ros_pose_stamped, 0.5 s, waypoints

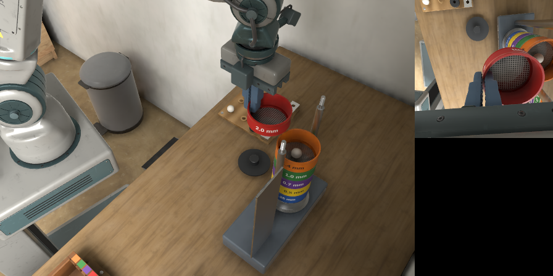R 399 -338 283, 0 0 -100, 22 -98 0, 4. Base. Camera 58 -698 822, 33 51 -79, 80 -60 -5
pose: {position: {x: 0.3992, y: -0.3378, z: 0.2832}, orientation: {x: -0.994, y: -0.110, z: 0.001, w: 0.002}}
gripper: {position: 0.0037}
base: {forward: 0.0000, left: 0.0000, turn_left: 0.000}

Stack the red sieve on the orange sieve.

pose: {position: {x: 0.4137, y: -0.4006, z: 0.2844}, orientation: {x: -0.994, y: -0.110, z: 0.001, w: 0.000}}
gripper: {position: 0.0004}
base: {forward: -0.0002, left: 0.0000, turn_left: 0.000}
